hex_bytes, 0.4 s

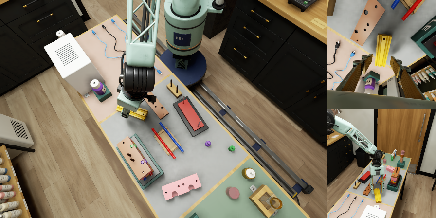R -207 736 316, -32 94 13, -37 0 -93, 74. Base. Camera 815, -5 93 38, 100 6 0

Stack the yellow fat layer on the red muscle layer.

83A7FC8CC80080080094E800800800
